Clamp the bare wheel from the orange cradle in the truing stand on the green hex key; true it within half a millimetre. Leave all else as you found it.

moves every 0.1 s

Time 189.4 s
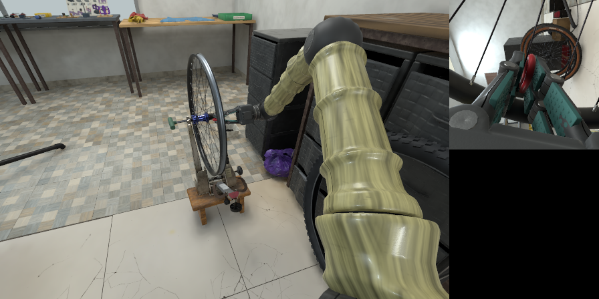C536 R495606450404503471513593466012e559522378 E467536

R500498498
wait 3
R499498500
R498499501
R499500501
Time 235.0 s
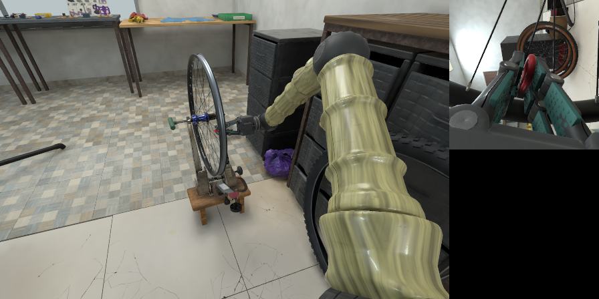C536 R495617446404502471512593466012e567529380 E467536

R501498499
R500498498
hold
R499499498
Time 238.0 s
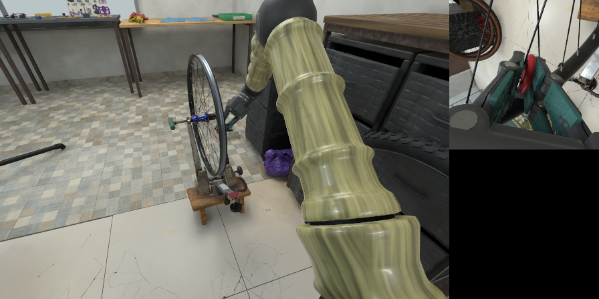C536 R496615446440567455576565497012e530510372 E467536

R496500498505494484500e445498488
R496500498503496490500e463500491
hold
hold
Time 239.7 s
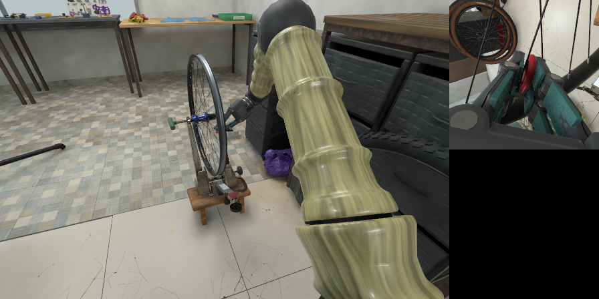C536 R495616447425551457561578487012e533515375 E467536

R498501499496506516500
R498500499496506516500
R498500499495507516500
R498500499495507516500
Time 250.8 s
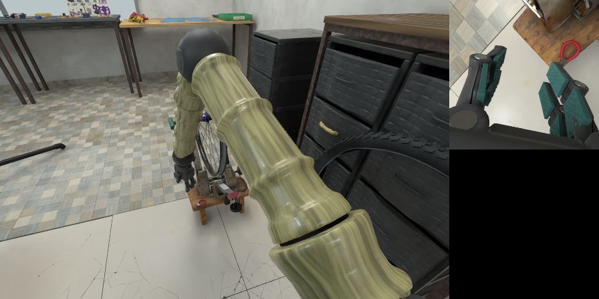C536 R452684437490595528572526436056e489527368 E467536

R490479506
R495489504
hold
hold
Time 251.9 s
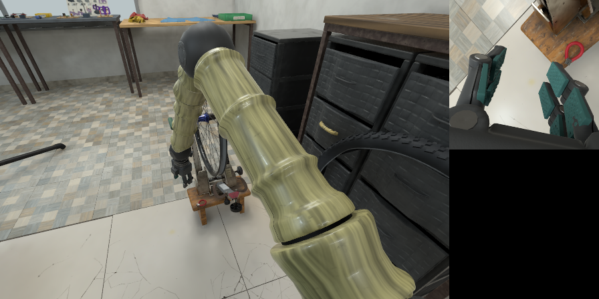C536 R450681438490596528572526436056e491524367 E467536

done
